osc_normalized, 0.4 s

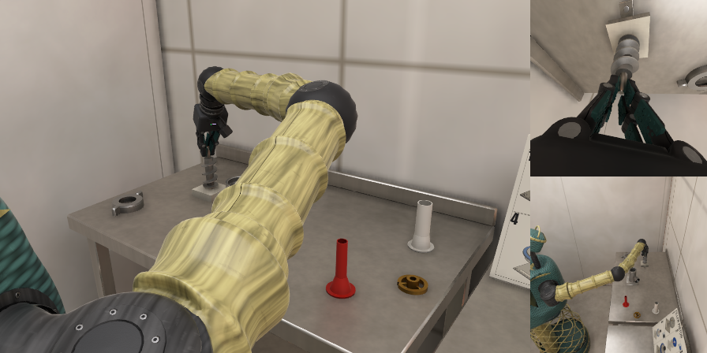R 1069 -5 148, 45 29 -85, -54 84 0, 11. Base. Camera -162 -363 545, 92 14 -36, 14 -99 -3

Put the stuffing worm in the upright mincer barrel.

[-0.089, -0.054, 0.289, 0.001, -0.008, -0.068, 1.00, 0.000, 0.000, 0.000]
